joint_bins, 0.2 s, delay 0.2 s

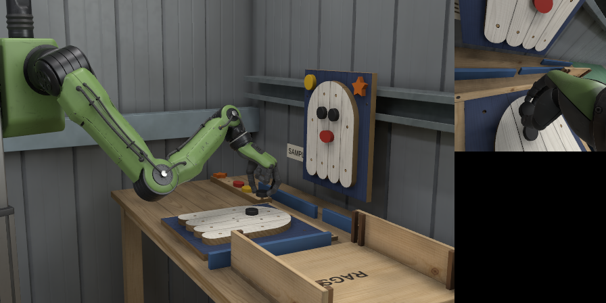R joints 21 30 101 -102 59, 528 -406 95, 4 5 -100, 44 -90 -3, 27, tips 15 24 124, 24 66 126, 6 67 125, -10 43 56. Torso joints 739. Base. Camera -589 -1372 486, 70 69 -19, 70 -71 0

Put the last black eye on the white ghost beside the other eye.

119 136 129 121 149 34 128 128 128 128 128 128 128 128 128 128 128 128 128 128 128 128
